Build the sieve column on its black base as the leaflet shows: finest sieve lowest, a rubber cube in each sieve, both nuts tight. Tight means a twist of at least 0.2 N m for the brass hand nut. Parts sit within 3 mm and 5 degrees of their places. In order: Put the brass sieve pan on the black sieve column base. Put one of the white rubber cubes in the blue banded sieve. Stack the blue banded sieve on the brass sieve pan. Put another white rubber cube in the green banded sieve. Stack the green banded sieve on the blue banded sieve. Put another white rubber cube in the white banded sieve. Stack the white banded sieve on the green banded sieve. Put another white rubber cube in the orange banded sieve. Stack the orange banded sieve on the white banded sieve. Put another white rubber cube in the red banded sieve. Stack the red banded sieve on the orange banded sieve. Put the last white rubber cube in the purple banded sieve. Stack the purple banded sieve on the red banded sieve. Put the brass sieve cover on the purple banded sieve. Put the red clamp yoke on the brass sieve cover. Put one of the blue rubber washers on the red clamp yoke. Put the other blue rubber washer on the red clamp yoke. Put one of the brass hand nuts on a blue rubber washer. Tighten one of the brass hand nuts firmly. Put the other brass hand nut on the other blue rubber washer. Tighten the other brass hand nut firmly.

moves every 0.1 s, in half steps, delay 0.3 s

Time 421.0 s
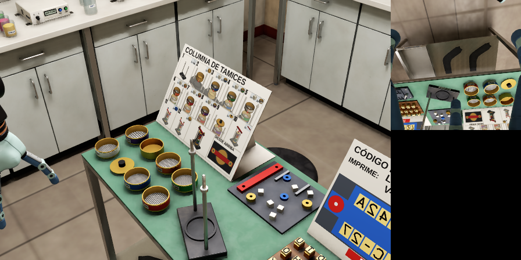C536 R400661415500600501502499600142t500418647i571541647m429541647e324573450

hold
R500492500
R503476500e499480499
R503460500500500497500e499460499
R506454500e500448497
R506466500e504452496
R499478499500500503500e504464496
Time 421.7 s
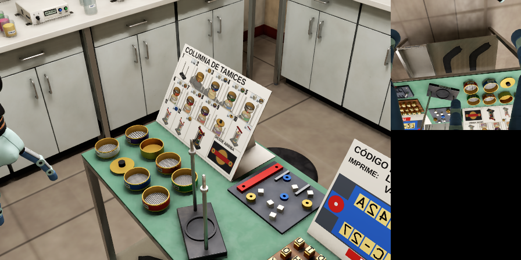C536 R400656415501600501502499600142t500418647i571541647m429541647e323569450

R493494499
hold
R493502502
hold
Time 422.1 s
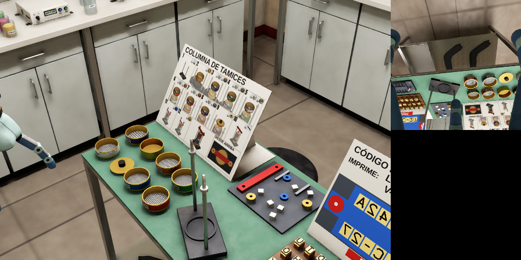C536 R401650415500600501502499600142t500418647i571541647m429541647e324562449

hold
hold
B505497505
B511492514
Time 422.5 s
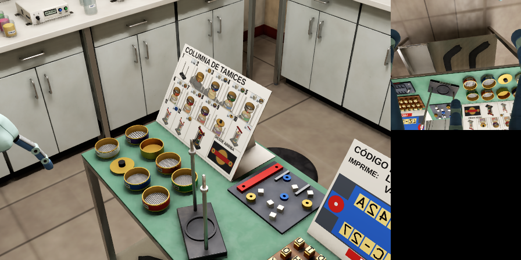C536 R400651415500600501502499600142t500418647i571541647m429541647e323562449

B519487523
B527483532
B533479539
B539475547
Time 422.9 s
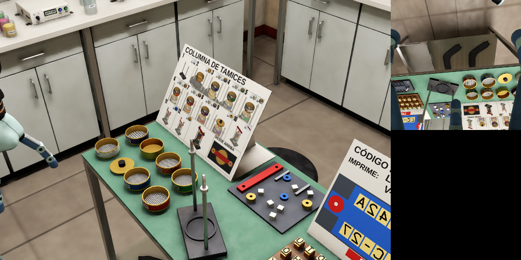C536 R403651415500600501499499600142t500418647i571541647m429541647e325562448

B544472552
B549469557
B552467561
B553467563
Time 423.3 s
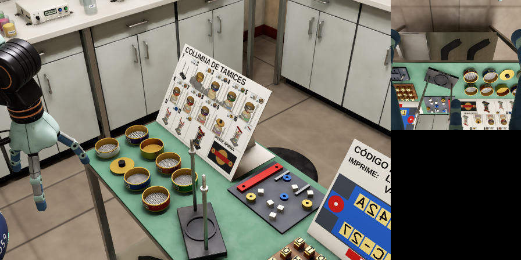C536 R422651416500600501486499599142t500418647i571541647m429541647e339562440

B554467565
B553468563
B552468561
B549469558
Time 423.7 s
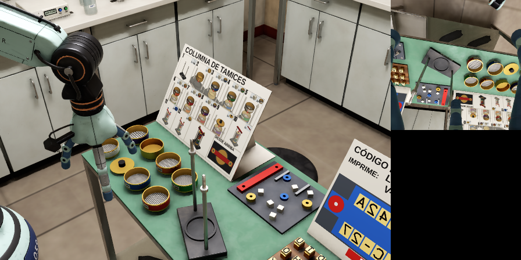C536 R450651422500600501468499595142t500418647i571541647m429541647e363562430

B546471555
B542474550
B535478542
B529481535
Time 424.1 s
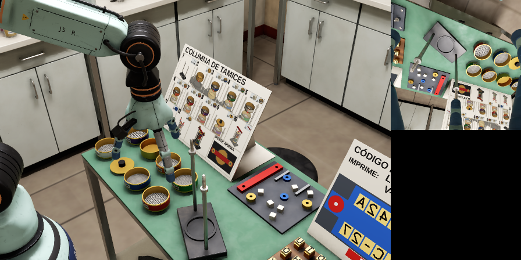C536 R478651434499600501450499586142t500418647i571541647m429541647e395562424

B521485526
B514490518
B507495508
hold
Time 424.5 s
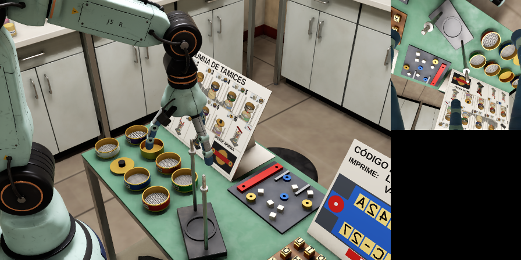C536 R491651443499600501441499581142t500418647i571541647m429541647e407562424

hold
hold
hold
hold
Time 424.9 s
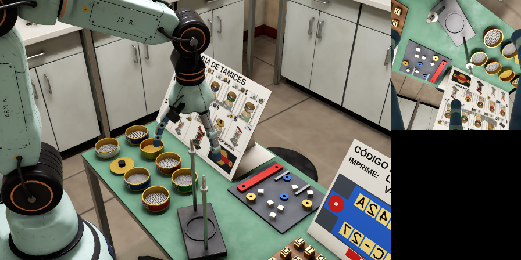C536 R493651444499600501439499579142t500418647i571541647m429541647e412562424

hold
hold
R484518523499504499500t500502500i498499500m502499500
R469538550499510499500t500512500i490494500m510494500
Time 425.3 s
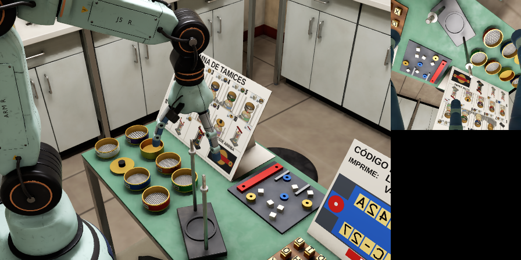C536 R493651444499600501439499580142t500418647i571541647m429541647e412562424

R457550569499512499500i490494500m510494500
R453556576501514499500t500510499i491495499m509495499
R455560580503516500500t500506499i491495499m509495499
R456560582501516501500t500505500i490495500m510495500
